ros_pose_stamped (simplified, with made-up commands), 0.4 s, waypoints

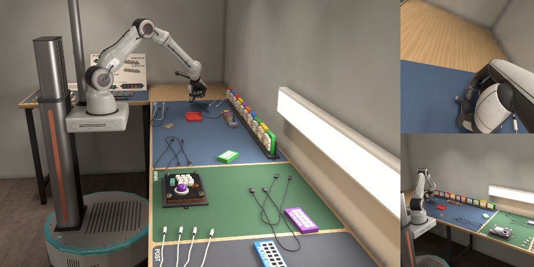R 585 443 20, -13 6 -99, 44 90 0, 0, tips 24 51 156, 28 76 156, 9 64 89, -14 61 80, -31 60 72. Base. Camera 351 -1863 659, 12 93 -35, 99 -12 1
pose: {position: {x: 0.5855, y: 0.4431, z: 0.0202}, orientation: {x: -0.223, y: -0.972, z: -0.016, w: 0.071}}
gripper: {position: 0.0000}
thumb: {thumb_x: 0.0240, thumb_y: 0.0510, thumb_z: 0.1557}
index: {index_x: 0.0280, index_y: 0.0759, index_z: 0.1560}
middle: {middle_x: 0.0092, middle_y: 0.0644, middle_z: 0.0890}
ring: {ring_x: -0.0141, ring_y: 0.0607, ring_z: 0.0798}
little: {little_x: -0.0311, little_y: 0.0595, little_z: 0.0722}
base: {forward: 0.0000, left: 0.0000, turn_left: 0.000}

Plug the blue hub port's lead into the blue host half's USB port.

pose: {position: {x: 0.5890, y: 0.4427, z: 0.0388}, orientation: {x: -0.222, y: -0.973, z: -0.024, w: 0.054}}
gripper: {position: 0.0003}
thumb: {thumb_x: 0.0264, thumb_y: 0.0679, thumb_z: 0.1466}
index: {index_x: 0.0290, index_y: 0.0642, index_z: 0.1501}
middle: {middle_x: 0.0092, middle_y: 0.0644, middle_z: 0.0889}
ring: {ring_x: -0.0142, ring_y: 0.0610, ring_z: 0.0796}
little: {little_x: -0.0305, little_y: 0.0595, little_z: 0.0718}
base: {forward: 0.0000, left: 0.0002, turn_left: 0.000}
